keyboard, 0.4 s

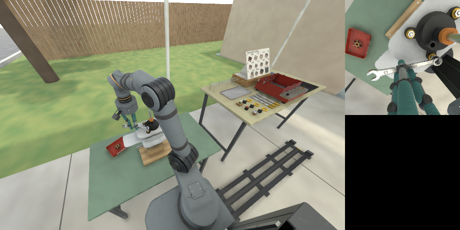R -232 520 471, -1 100 1, 92 0 40, 21. Base. Camera 864, 0 67 74, 100 0 0

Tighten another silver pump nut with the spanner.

> d1 r1 s21 q15 x21
